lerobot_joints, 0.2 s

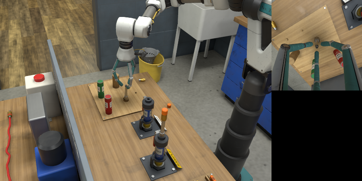R joints 61 65 -75 118 74 -86 21, 487 -323 99, 0 1 -100, 85 52 0, 30, tips 0 -21 199, 19 11 200, -18 10 200. Torso joints 472. Base. Camera 842 607 804, -32 -73 -60, -92 38 2
{"j1.pos": 60.8, "j2.pos": 65.1, "j3.pos": -74.6, "j4.pos": 118.2, "j5.pos": 74.1, "j6.pos": -85.7, "j7.pos": 20.7, "grip.pos": 17, "thumb_x.pos": 0.0, "thumb_y.pos": -21.0, "thumb_z.pos": 199.3, "index_x.pos": 18.6, "index_y.pos": 10.8, "index_z.pos": 199.6, "middle_x.pos": -18.4, "middle_y.pos": 10.5, "middle_z.pos": 199.7, "t1.pos": 472.2, "forward.pos": 0.0, "left.pos": 0.0, "turn_left.pos": 0.0}

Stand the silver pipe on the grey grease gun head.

{"j1.pos": 57.2, "j2.pos": 63.7, "j3.pos": -76.3, "j4.pos": 115.6, "j5.pos": 70.1, "j6.pos": -81.7, "j7.pos": 20.2, "grip.pos": 17, "thumb_x.pos": 0.0, "thumb_y.pos": -21.2, "thumb_z.pos": 199.4, "index_x.pos": 18.5, "index_y.pos": 10.9, "index_z.pos": 199.9, "middle_x.pos": -18.7, "middle_y.pos": 10.6, "middle_z.pos": 199.8, "t1.pos": 472.2, "forward.pos": 0.0, "left.pos": 0.0, "turn_left.pos": 0.0}
